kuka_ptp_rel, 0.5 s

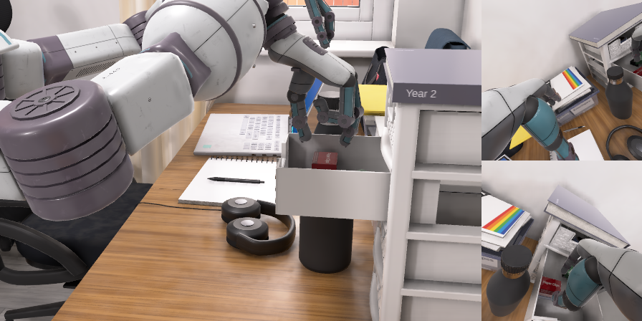R joints 133 21 -77 96 -121 101 -96, 812 53 299, 3 4 -100, 96 -27 1, 27, tips 22 25 153, 22 92 155, 9 54 92. L joints 124 63 -50 106 75 -97 35, 728 381 398, 0 0 -100, -100 0 0, 119, tips 22 14 152, 30 -130 154, 6 -130 154. Torso joints 275. Camera 827 -915 607, -15 93 -35, 99 15 -1

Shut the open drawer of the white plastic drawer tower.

R: PTP_REL {A1 0.53, A2 -0.18, A3 0.28, A4 -0.38, A5 0.41, A6 0.32, A7 -0.31}
R: GRIP(27.4)
R: SET_index({index_x -1.0, index_y 0.5, index_z 0.0})
